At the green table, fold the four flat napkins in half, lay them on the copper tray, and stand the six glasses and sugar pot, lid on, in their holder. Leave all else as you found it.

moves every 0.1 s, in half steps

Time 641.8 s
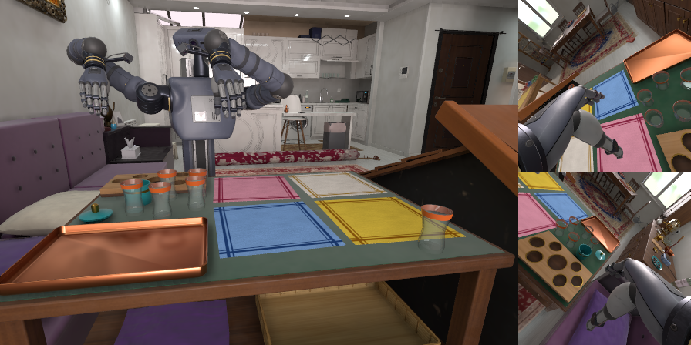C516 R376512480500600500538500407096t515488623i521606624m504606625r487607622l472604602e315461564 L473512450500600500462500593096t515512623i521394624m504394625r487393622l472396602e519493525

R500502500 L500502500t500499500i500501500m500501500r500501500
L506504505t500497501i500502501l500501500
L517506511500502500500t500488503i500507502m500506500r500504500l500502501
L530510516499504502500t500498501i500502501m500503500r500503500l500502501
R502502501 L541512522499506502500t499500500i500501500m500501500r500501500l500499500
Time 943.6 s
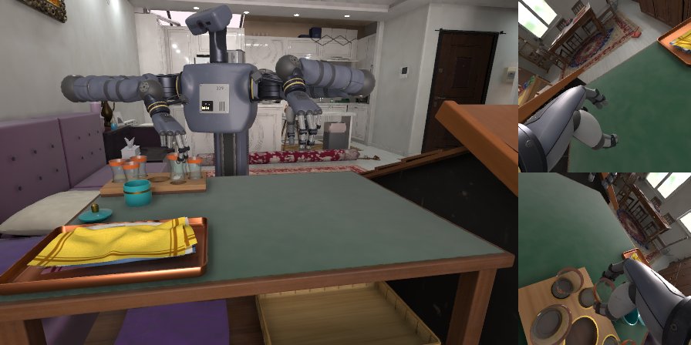C516 R437547459500600500569500428037t515519624i524571625m507571625r490543556l478541551e343497503 L525531435500600500467500594062t515492624i524415626m506415625r490460566l478461559e585492501

R500512503
R500512503i500492499m499493498
R500512503
R502512501
R500512500
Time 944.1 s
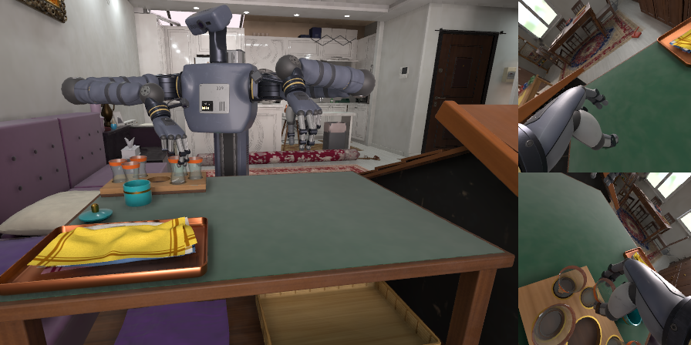C516 R437550460500600500569500428036t515519624i525570625m506571625r490543556l478541551e343499503 L525531435500600500467500594062t515492624i524415626m506415625r490460566l478461559e585492501

R500512500
R500514500
R500514500
R500512500
R500512500
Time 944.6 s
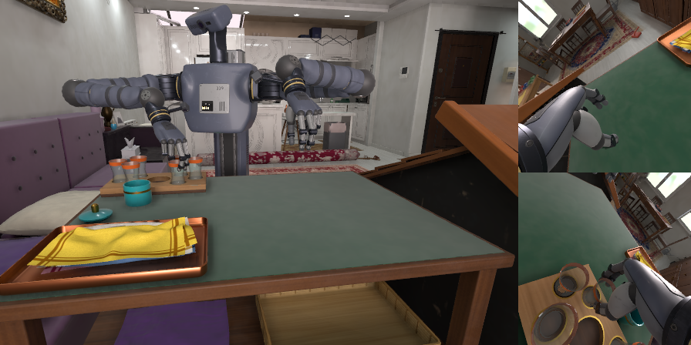C516 R437553460500600500569500428036t515519624i525570625m506571625r490543556l478541551e343501503 L525531435500600500467500594062t515492624i524415626m506415625r490460566l478461559e585492501

R500510500
hold
Rt502515498i499494499
R500502500
hold
hold
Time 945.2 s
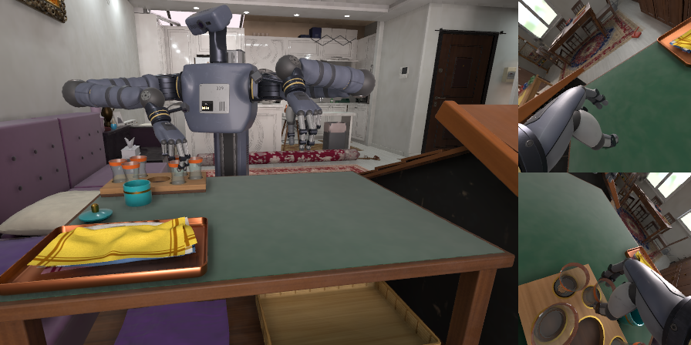C516 R437553460500600500569500428036t515519624i525569626m506571625r490543556l478541551e343501503 L525531435500600500467500594062t515492624i524415626m506415625r490460566l478461559e585492501

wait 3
R500504500t501508499i499496499m500496499
Rt500501500i500499500m500499500
Rt500499500i500501500m500501500
Rt500498500i500503500m500503500
Rt500497500i500504500m500504500
Rt500493500i500510500m500507500r500499502l500499501
Rt500491500i500513500m500511500r500499504l500499503
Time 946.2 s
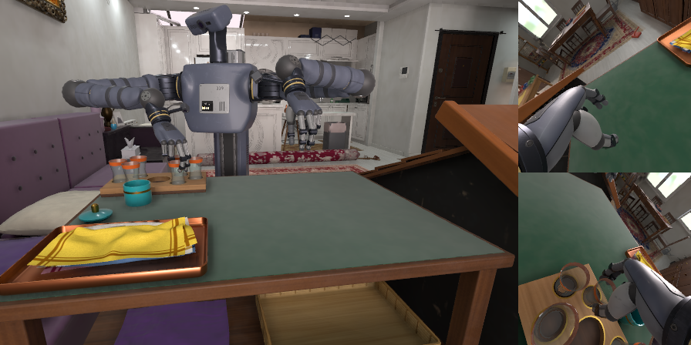C516 R437553460500600500569500428046t515514624i525575626m506576625r490542556l478541551e343501503 L525531435500600500467500594062t515492624i524415626m506415625r490460566l478461559e585492501

Rt500494500i499510500r500497505
Rm501506500r500499506l501499505
hold
Rr500501503l500500503
Rr500500502l500500502
Rr500500502
hold
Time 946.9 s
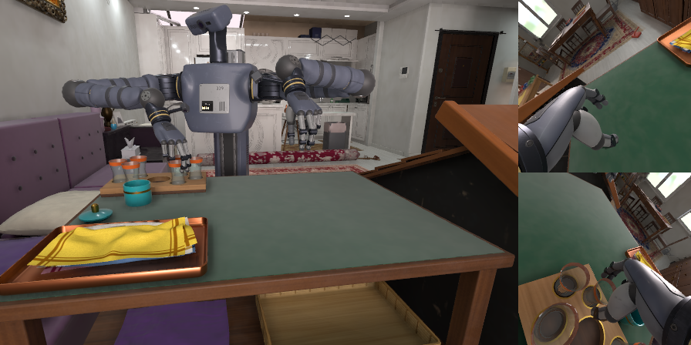C516 R437553460500600500569500428062t515508624i524585626m507585625r490541565l478540558e343501503 L525531435500600500467500594062t515492624i524415626m506415625r490460566l478461559e585492501

Rr500500501l500500501
R500498500
R500492500
R500484500
R500476500l501499501
R499468502
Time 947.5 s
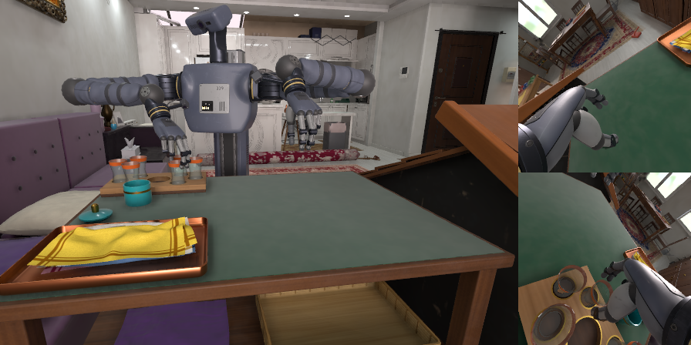C516 R437550460500600500569500428062t515508624i524585626m507585625r490540566l478540559e343499503 L525531435500600500467500594062t515492624i524415626m506415625r490460566l478461559e585492501

R499462502
R497462498500502500500t500499500i500501499m500501500
R492468488500508500500
R483478479500514503500t500498500i500503500m500502500
R477492471499522504500
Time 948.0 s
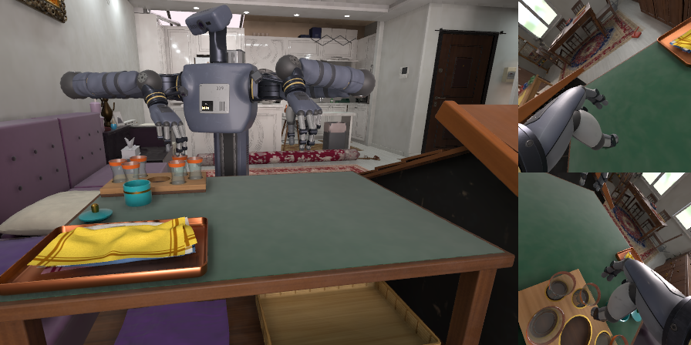C516 R435540457499600500565500424064t515507624i524586625m507586625r490540566l479539560e343494503 L525531435500600500467500594062t515492624i524415626m506415625r490460566l478461559e585492501

R475502465498526503500t500497500i500503500m500503500
R473506463499528502500
R470506464499528502500t500496500i500503500m500503500e505488497
R470506464499526504500
R471506462499526504500t500497500i500503500m500503500
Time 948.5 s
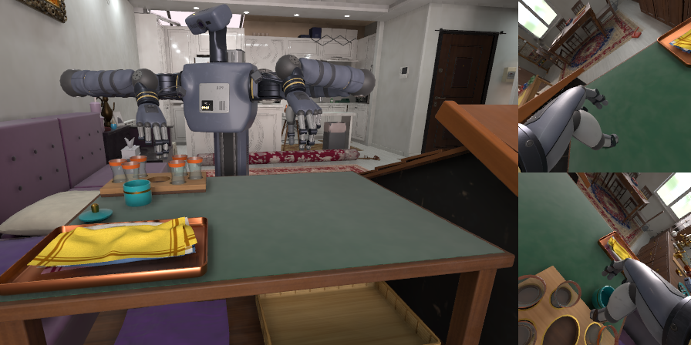C516 R427540447496600499543501410072t515503624i524591625m507590625r490540566l479539560e344492502 L525531435500600500467500594062t515492624i524415626m506415625r490460566l478461559e585491501

R471506462498528503500
R471506462498528503500t500497500i500503500m500503500
R470506464498528503500
R472508465498526503500t500497500i500503500m500503500
R476512469499526504500
